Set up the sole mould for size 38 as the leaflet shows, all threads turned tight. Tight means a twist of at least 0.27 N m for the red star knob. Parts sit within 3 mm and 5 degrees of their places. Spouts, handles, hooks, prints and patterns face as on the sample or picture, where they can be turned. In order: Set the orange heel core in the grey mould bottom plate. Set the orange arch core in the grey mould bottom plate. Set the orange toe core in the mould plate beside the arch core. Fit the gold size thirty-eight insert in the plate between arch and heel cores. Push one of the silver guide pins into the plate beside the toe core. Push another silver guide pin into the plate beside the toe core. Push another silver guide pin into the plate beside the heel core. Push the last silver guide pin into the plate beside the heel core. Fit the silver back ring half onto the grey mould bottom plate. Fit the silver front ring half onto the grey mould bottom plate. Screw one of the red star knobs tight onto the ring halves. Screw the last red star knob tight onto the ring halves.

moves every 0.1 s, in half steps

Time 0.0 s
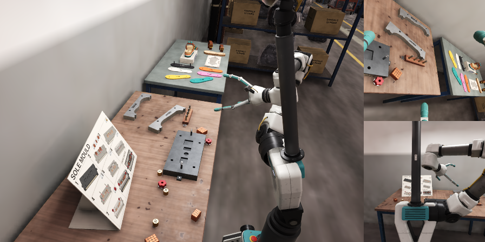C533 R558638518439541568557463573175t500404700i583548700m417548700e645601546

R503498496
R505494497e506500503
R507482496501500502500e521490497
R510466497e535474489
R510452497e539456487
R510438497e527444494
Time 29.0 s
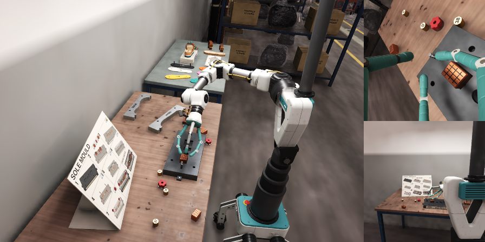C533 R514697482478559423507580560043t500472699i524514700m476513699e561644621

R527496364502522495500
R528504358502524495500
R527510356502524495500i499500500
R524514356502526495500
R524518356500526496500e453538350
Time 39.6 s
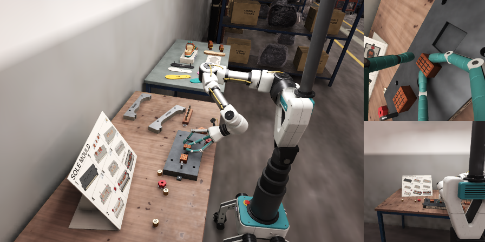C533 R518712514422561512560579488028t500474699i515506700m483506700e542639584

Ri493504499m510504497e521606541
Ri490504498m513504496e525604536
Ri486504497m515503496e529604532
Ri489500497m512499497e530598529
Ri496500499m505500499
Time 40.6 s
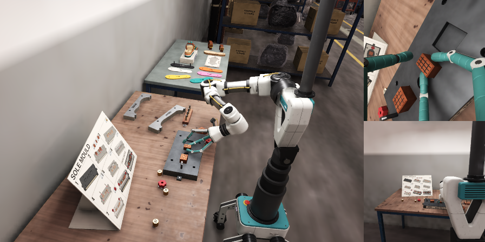C533 R518712514422561512560579488035t500471699i519510700m481510700e548664591

Rt500497500i507505500m493504500
Rt500499500
Rt500503500
R502496499i502503500m499501500e497490504
R502484499e492470502
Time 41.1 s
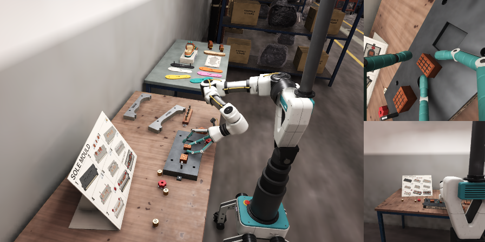C533 R518712514422561512560579488045t500470699i525513700m475514700e548664591

R502470499i501503500e486448499
R503456496e484432495
R503450496500498500500i500499500e485422497
R501454497500492500500e491418512
R497462499500480500500e502414536
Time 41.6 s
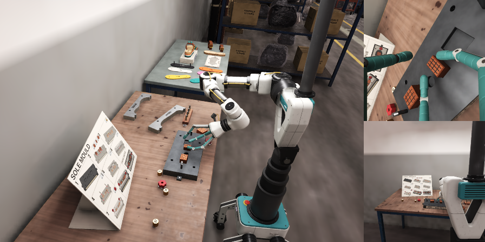C533 R518705514422561511560579489046t500471699i526515700m475514700e545650590

R497474506500464500500e520410573
R499482510502446499500e545422617
R507490517502432499500e576438657
R514496522501424497500e611464685
R526500529499420498500
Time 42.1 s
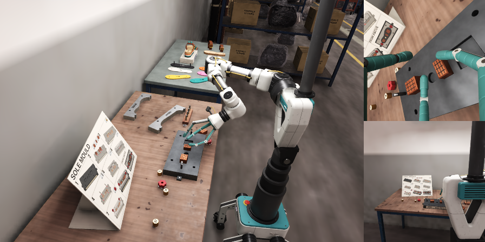C533 R518701515423561482560579513046t500471699i526514700m475514700e555635613

R534502536499418498500
R540504539500418500500
R546504541500422500500e663460624
R541502537498434501500
R532498528497450499500
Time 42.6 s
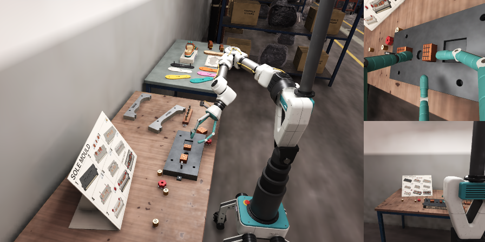C533 R526703520443563447546578543046t500471699i526514700m475514700e587629643

R523498521497462499500
R520498519500468500500
R518500520500470500500e547494522
R516502521501470502500e552528528
R518504524498466501500e562566532
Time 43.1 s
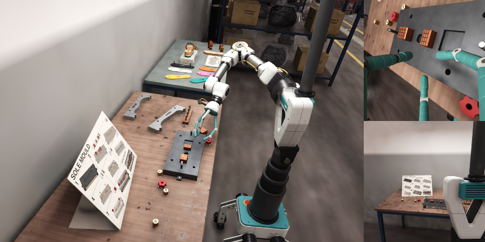C533 R533703526462563432532578554046t500471699i526514700m475514700e598624648

R523506528498460501500e567584534
R528504533498456501500e568586531
R532502541498450501500e555570520
R535504554501438502500
R533506566501428502500
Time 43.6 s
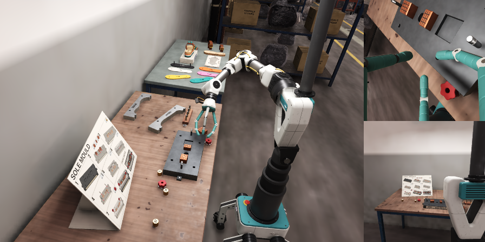C533 R540704534486563424513578562046t500471699i526514700m475514700e608638653

R527506572498420501500
R517506575498418501500
R504506576498416501500
R492506576501418502500e408498462
R480506571501422502500e395494451
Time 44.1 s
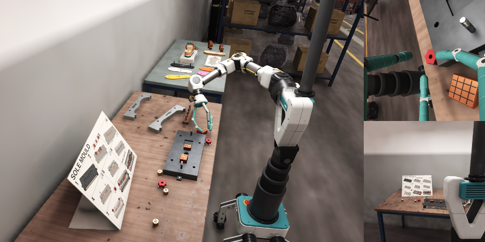C533 R545707550530562428476578558046t500471699i526514700m475514700e598641649

R475504562501432502500
R476502548500446500500
R483502530502462499500
R491502517
hold
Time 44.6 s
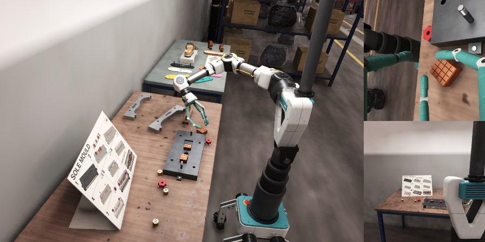C533 R542708561554562443457578545046t500471699i526514700m475514700e582640641

hold
hold
hold
R503506496t500499500i501501500m499501500
R503516496t500493500i506504500m494504500
R501530497501498502500t500492500i507505500m493505500
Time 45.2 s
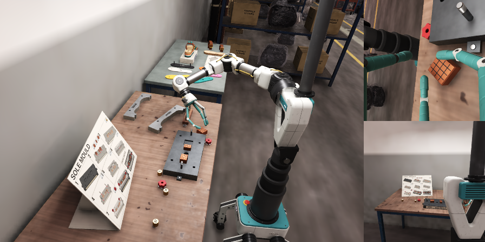C533 R542709562554563444457578545050t500468699i527516700m473515700e581641640

R501538497t500494500
R501536497
R501530497
R501518497m499500500
hold
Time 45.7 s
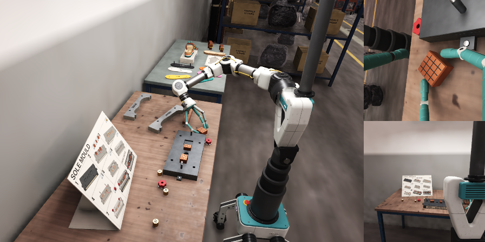C533 R542716562554563445456578545062t500462699i532519700m468519700e580644639

hold
hold
Ri489493500m512493500
hold
hold
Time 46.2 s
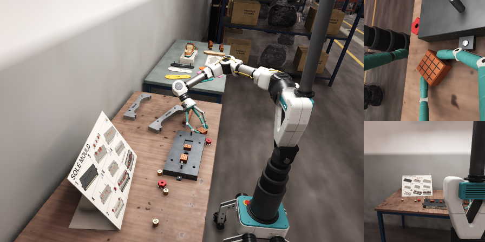C533 R542717562554563445456577545053t500462699i527514700m473515701e580644639

Ri490495499m512494498
Ri484494497m517492496
Ri479493495m522491494
Ri475493493m525491493
Ri473494493m526493493
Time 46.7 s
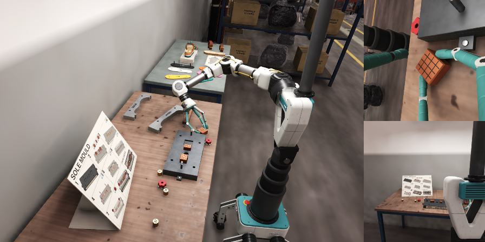C533 R542717562554563445456577545051t500462699i527513701m474512701e580644639

Ri473496493m527495493
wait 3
R502496499
hold
hold
R502474499
R502454499e505480504
R501430497e508470507
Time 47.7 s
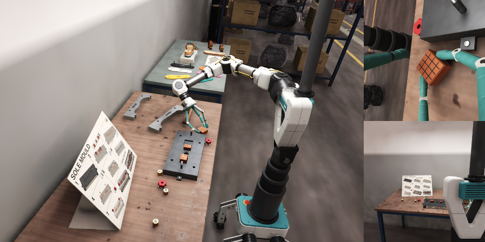C533 R542714562554563445456577545051t500462699i526515701m474513701e581643640

R501420497500502500500e508468507
R496418489500508500500
R489422476500518500500
R478430457500536500500
R468438440499550498500
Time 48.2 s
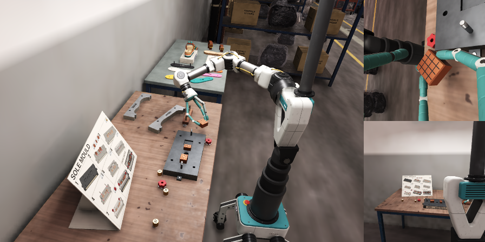C533 R540700559550564442458577548052t500462699i526515701m474513701e584637642

R461446426499564498500
R457456419500570500500e544490526
R456468413498574501500e543490524
R455480411498576501500
R456502413498572501500
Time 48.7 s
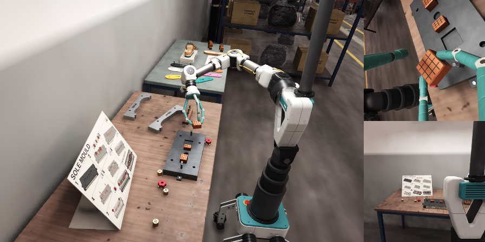C533 R528691540514563424489577562052t500462699i526515701m474513701e591635646

R458524418500568500500
R469562433498554501500
R479586450498540501500
R491574471e491522496
R496542489501510502500e497512499
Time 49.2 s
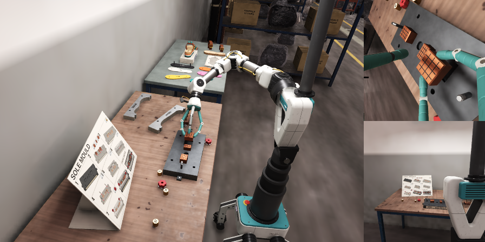C533 R519703527486563423512578562052t500462699i526515701m474513701e590638646

Re500502500
hold
R503496498
hold
R503502496499498503500
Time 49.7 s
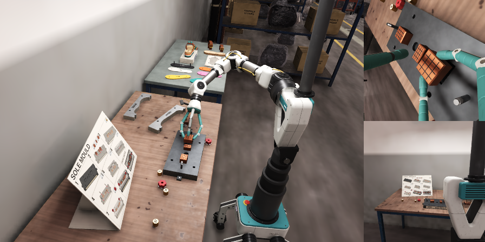C533 R519705527485563424512578562052t500462699i526515701m474513701e590637645

R504510495499496507500
R504516495498494508500
R504516495
R503512496
R503510496
